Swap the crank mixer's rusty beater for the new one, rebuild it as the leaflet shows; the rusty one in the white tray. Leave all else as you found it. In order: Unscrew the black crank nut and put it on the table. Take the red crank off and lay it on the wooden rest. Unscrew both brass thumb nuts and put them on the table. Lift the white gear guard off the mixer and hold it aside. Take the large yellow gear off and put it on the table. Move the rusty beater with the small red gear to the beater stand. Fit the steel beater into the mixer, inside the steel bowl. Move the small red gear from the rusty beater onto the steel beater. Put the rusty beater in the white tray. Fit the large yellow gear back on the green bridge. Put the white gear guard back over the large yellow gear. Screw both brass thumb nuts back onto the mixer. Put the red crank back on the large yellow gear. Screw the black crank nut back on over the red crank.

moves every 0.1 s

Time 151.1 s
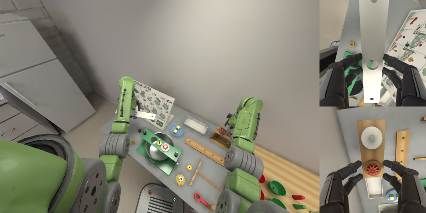C549 R617669342499600500436500424049t518467647i518532646m482532646r482467647e577615275 L456654366500600500522501598044t518530646i518470646m482470646r482530646e454612292

R527498476500518500500
R528505476500518500500
R524508480500515500500
R516506486500510500500
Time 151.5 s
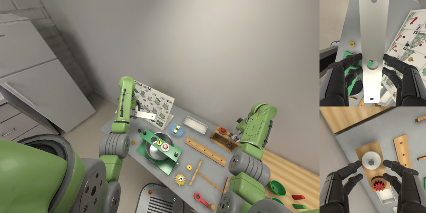C549 R629670332499600501417500444049t518467647i518532646m482532646r482467647e581617271 L456654366500600500522500598044t518530646i518470646m482470646r482530646e454612292

R508503492500505499500
R502501496
R500500498
R500499499500500500500
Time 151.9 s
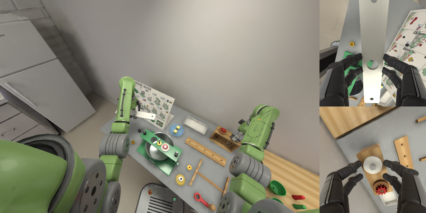C549 R630671330500600500416500446049t518467647i518532646m482532646r482467647e582618270 L456654366500600500522501598044t518530646i518470646m482470646r482530646e454612292

hold
Li499530490m499531489r499469488
R499499499
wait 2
Li499531489m499531489r499469488
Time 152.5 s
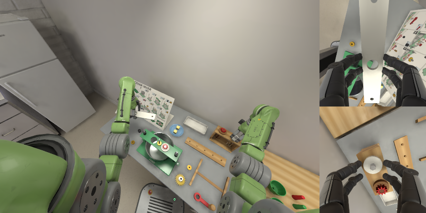C549 R630671330500600500416500446049t518467647i518532646m482532646r482467647e582618270 L456654366500600500522501598044t518529646i518470646m482470646r482530646e454612292

hold
R500501498 Li499530489m499531489r499469488
R500503497 Li499530489m499531489r499469488
R500504497 Li499530489m499531489r499469488
R500504498500499500500 Li499531489m499531489r499469488
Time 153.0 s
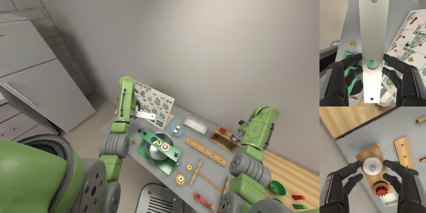C549 R630673330500600500416500446049t518467647i518532646m482532646r482467647e582618270 L456654366500600500522501598044t518529646i518470646m482470646r482530646e454612292

R499504499 Li499530489m499531489r499469488
R499504499 Li499530489m499531489r499469488
R499504499 Li499530489m499531489r499469488
R500504499 Li499530489m499531489r499469488
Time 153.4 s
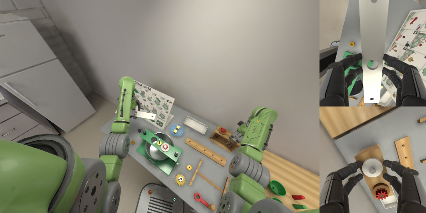C549 R630675330499600500416500445049t518467647i518532646m482532646r482467647e582619270 L456654366500600500522501598044t518529646i518470646m482470646r482530646e454612292

R500504499 Li499530489m499531489r499469488
R499504499 Li499530489m499531489r499469488
R499503499 Li499530489m499531489r499469488
Li499530489m499531489r499469488
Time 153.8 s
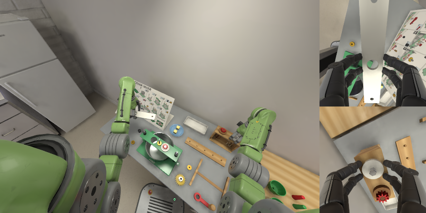C549 R630676330500600500416500445049t518468647i518532646m482532646r482467647e582620270 L456654366500600500522500598044t518529646i518470646m482470646r482530646e454612292

Li499530489m499531489r499469488
Rt501500500 Li499530489m499531489r499469488
Ri500501501 Li498530489m499531489r499469488
Rt500506500i500495501m500495501r500506500 Li498530489m498531489r498469488
Rt500512500i500489501m500490501r500511500 Lt501479493i498530489m498531489r498469488
Rt500513500i500488500m500488500r500508500 Li498530489m498531489r498469488
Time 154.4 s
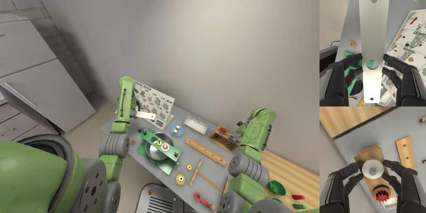C549 R631676330500600500416500445041t519473647i518530647m482529647r482469647e582620270 L456654366500600500522500598044t519529646i518470646m482470646r482530646e454612292

Rt500503500i500488500m500493500r500500499 Li498531489m498531489r498469488
Rt500506497i500493497m500491497r500511497 Li498531489m498531489r498469488
Rt500513495i500486495m500483494r500519494 Li498531489m498531489r498469488
Rt500519493i500480492m500477491r500524492 Li498531489m498531489r498469488
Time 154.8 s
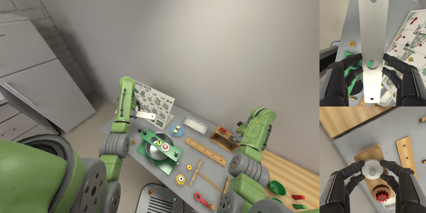C549 R631676330500600500416500445034t519475647i518525646m482526647r482473646e582620270 L456654366500600500522500598044t519529646i518470646m482470646r482530646e455612292

Rr500521494 Li498531489m498531489r499469488
Li499531489m499531489r499469488
Rt499516495r500519494 Li499531489m499531489r499469488
Li499531489m499531489r499469488
Li499531489m499531489r499469488
Li499531489m499531489r499469488
R499496498 Li499531489m499531489r499469488
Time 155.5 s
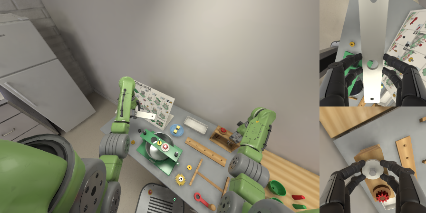C549 R630676330500600500416500445033t520476646i518525646m482525646r482474646e582620270 L456654366500600500522500598044t519529646i518470646m482470646r482530646e454612292

R499487498 Li499531489m499531489r499469488
R500478499 Lt499479493i499531489m499531489r499469488
R500474499 Li499531489m499531489r499469488
R499470499 Li499531489m499531489r499469488
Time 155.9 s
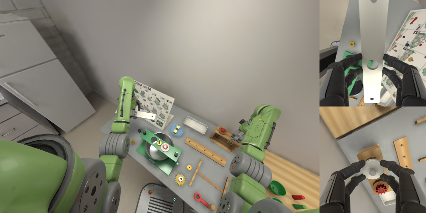C549 R630669330500600500416500445033t520476646i518525646m482525646r482474646e582617270 L456654366500600499522501598044t519529646i518470646m482470646r482530646e454612292

R499464499 Li499530489m499531489r499469488
R499459499 Li499530490m499531489r499469488
R500456499 Li499530490m499531489r499469488
R496459499499500500500 Li499531489m499531489r499469488
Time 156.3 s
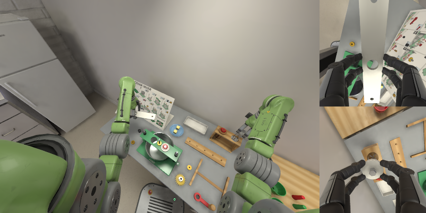C549 R630652330500600501416500445033t520476646i518525646m482525646r482474646e583608271 L456654366500600500522501598044t519529646i518470646m482470646r482530646e454612292

R490469500 Li499531489m499531489r499469488
R477476503500499500500 Li499530489m499531489r499469488
R461478508500497500500 Li499530489m499531489r499469488
R449483513500497500500 Li499530490m499531489r499469488
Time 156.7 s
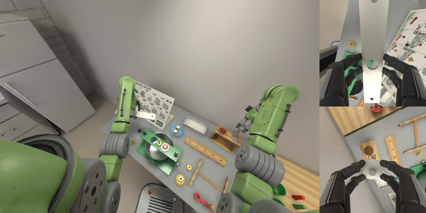C549 R620640332500600500417500444033t520476646i518525646m482525646r482474646e578601271 L456654366500600500522501598044t519529646i518470646m482470646r482530646e454612292

R442490518499497500500 Li499530490m499531489r499469488
R441498522499496500500t498516494i501480493m501477492r501519494e476493507 Li499531489m499531489r499469488e500501502
R442505524500495501500i501480493m501477492r501519494 Li499531489m499531489r499469488
R443508522500495501500i501480493m501478492r501519494 Li499530489m499531489r499469488
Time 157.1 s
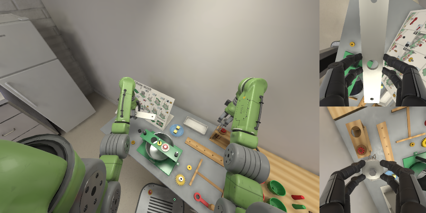C549 R596639342501600500421500439033t519476646i518525646m482525646r482474646e568600274 L456654366500600500522501598044t519529646i518470646m482470646r482530646e455613292

R442508518500495501500i501480493m501477492r501519494 Li499530490m499531489r499469488
R440505513501495501500i501480493m501477492r501519494 Li499530490m499531489r499469488
R439502509501495501500i501480493m501477492r501519494 Li499531489m499531489r499469488
R438500505500495500500i501480493m501477492r501519494 Li499531489m499531489r499469488
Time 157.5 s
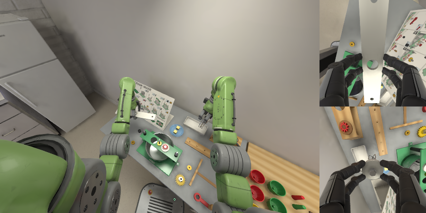C549 R569642349500600500426500433033t519476646i518525646m482525646r482474646e557603276 L456654366500600499522501598044t519529646i518470646m482470646r482530646e454613292

R438499501500495500500i501480493m501477492r501519494 Li498530489m499531489r499469488
R438499498500495501500i502480493m502477492r502519494 Li498530490m498531489r499469488
R439499496500495501500i502480493m502477492r502519495 Li498530490m498531489r498469488
R438500493500495501500i502480493m502477492r502519495 Li498531489m498531489r498469488
